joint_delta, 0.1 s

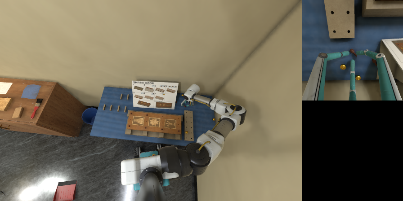R joints 66 61 -102 92 75 -58 -8, 512 -427 38, 0 0 -100, 70 71 0, 27, tips 0 -20 199, 17 10 200, -18 10 199. Torso joints 532. Base. Camera 36 -19 1235, 43 -5 -90, -13 -99 -1

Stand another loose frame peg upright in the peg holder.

R502510496515497501671501t500500500i500500500m500500500 T499 B500500500
